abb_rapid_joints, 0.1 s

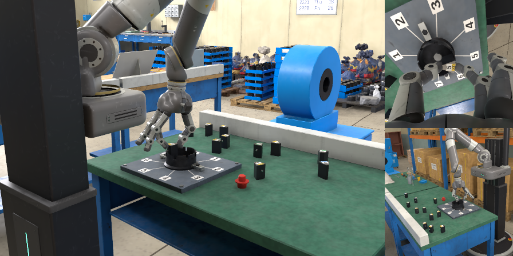R joints 45 46 55 137 -76 44 -103, 391 47 99, -9 4 -100, -89 44 10, 26, tips 0 -26 176, 30 96 176, 0 24 177, -30 105 172. Torso joints 837. Base. Camera -590 -865 512, 74 62 -26, 64 -77 -1
MoveAbsJ [45.4,45.8,55.5,136.9,-75.6,44.3,-103.4], vmax, fine, tool0;
g_MoveTo 26.5;
Set_thumb [0.0,-25.9,175.6];
Set_index [30.3,95.8,175.6];
Set_middle [0.0,23.8,177.5];
Set_ring [-30.3,105.2,172.1];
Set_torso [836.7];
Set_base [0.0,0.0,0.0];

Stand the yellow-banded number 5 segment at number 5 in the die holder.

MoveAbsJ [44.8,46.2,54.7,136.8,-76.3,43.8,-102.7], vmax, fine, tool0;
g_MoveTo 11.9;
Set_thumb [0.0,-16.1,171.9];
Set_index [30.3,95.4,175.8];
Set_middle [0.0,8.2,172.3];
Set_ring [-30.3,108.2,170.1];
